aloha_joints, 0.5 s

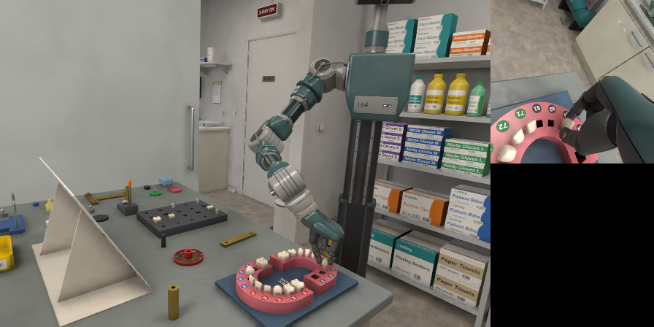R joints 36 28 -48 73 80 -73 -78, 504 -63 64, 1 2 -100, -18 98 1, 3, tips 16 35 125, 16 61 125, 6 45 62, -10 43 56, -22 42 51. Torso joints 907. Base. Camera 1257 -6 459, -92 -34 -21, -36 93 4
[0.625, 0.483, -0.834, 1.281, 1.402, -1.277, -1.362, 0.03, 0.016, 0.035, 0.125, 0.016, 0.061, 0.125, 0.006, 0.045, 0.062, -0.010, 0.043, 0.056, -0.022, 0.042, 0.051, 0.907, 0.000, 0.000, 0.000]

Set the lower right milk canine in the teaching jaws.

[0.619, 0.475, -0.835, 1.257, 1.399, -1.266, -1.382, 0.00, 0.017, 0.045, 0.122, 0.017, 0.051, 0.123, 0.006, 0.045, 0.062, -0.010, 0.043, 0.056, -0.021, 0.041, 0.052, 0.907, 0.000, 0.000, 0.000]
